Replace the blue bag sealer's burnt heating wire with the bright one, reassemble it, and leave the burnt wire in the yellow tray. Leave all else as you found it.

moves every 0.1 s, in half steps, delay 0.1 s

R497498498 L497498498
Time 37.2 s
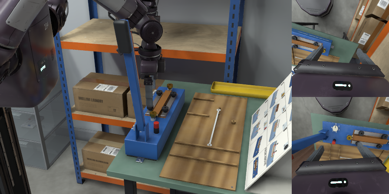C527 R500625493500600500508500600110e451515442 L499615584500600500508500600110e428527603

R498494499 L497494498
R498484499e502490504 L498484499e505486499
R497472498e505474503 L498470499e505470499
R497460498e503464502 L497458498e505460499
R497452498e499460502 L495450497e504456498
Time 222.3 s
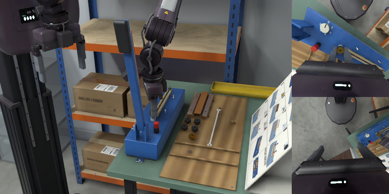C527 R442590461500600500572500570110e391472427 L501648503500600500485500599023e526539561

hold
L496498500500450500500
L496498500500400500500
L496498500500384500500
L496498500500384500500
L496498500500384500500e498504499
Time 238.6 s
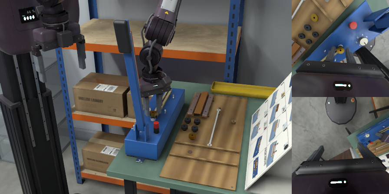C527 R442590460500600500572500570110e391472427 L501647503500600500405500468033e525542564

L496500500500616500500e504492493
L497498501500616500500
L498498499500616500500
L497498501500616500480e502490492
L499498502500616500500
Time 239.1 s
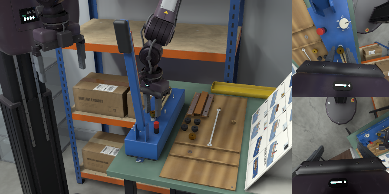C527 R442590460500600500572500570110e391472427 L501647503500600500430500572033e525541563

L497498501500608500500
L497500501500566500500
L497498501500522500500
hold
hold
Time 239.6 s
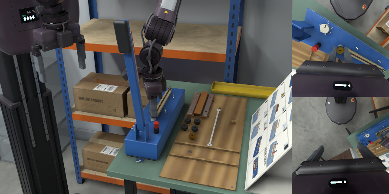C527 R442590460500600500572500570110e391472427 L501647503500600500486500599022e526539562

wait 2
L498498499500450500500
L498498499500400500500e500504500
L497498501500386500500
L497498501500384500500
L497498501500384500500
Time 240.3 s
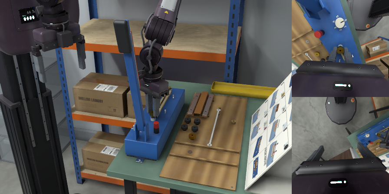C527 R442590460500600500572500570110e391472427 L501647503500600500425500566022e525540563

L497498501500384500500e500502500
L497498501500384500500
L497498501500384500500
L497498501500384500500
L497498501500384500500
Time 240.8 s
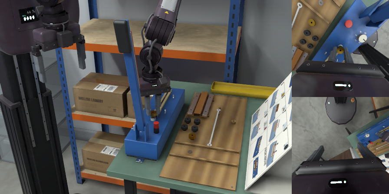C527 R442590460500600500572500570110e391472427 L501647503500600500408500461022e525542564

L497498501500384500500e499504495
L497498501500384500500
L497498501500384500500
L497498501500384500500
L497498501500384500500e499504497
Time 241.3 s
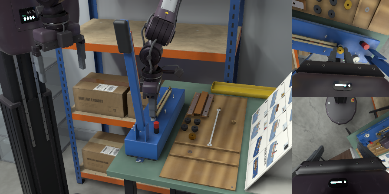C527 R442590460500600500572500570110e391472427 L501647503500600500495500400022e524544565

L497498501500384500500
L497498501500384500500
L496498500500384500500
L496498500500384500500e501502498
L497498501500382500500
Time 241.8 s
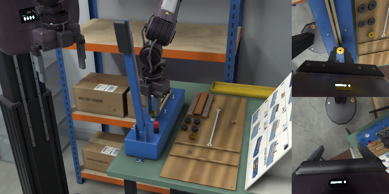C527 R442590460500600500572500570110e391472427 L501647503500600500588500452022e524546566

L498498499500384500500
L498498499500384500500
L498498499500384500500e500502500
L498498499500386500511
L498498499500406500500
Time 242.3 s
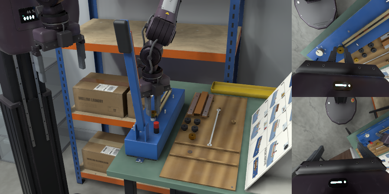C527 R442590461500600500572500570110e391472427 L501647503500600500581500559022e523547566

L498498499500436500500
L498498499500490500500
L498498499498544499500
L497498501498584499500e501492494
L495500501500606500500
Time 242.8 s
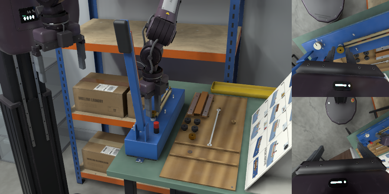C527 R442590460500600500572500570110e391472427 L501647503500600500573500569033e523548567

L496498500500614500500
L497498501500616500500
L497498501500616500500
L497500501501616498500e506492490
L498500499501616498500
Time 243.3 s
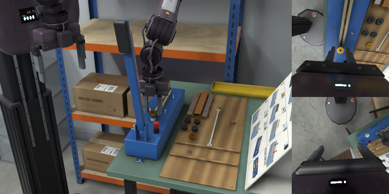C527 R442590460500600500572500570110e391472427 L501647503499600500594501466033e523546566

L498498499500616500500
L497498501500616500500
L497498501500616500500
L497498501500616500500e505490496
L497498501500616500500
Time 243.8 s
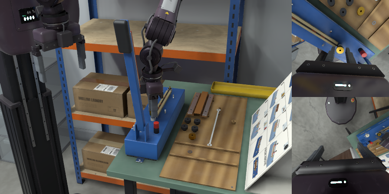C527 R442590460500600500572500570110e391472427 L501647503500600500510500401033e524545565

L497498501500616500500
L497498501500616500500
L497498501498616499500e501488494
L497500501498616499500
L498498499500616500500
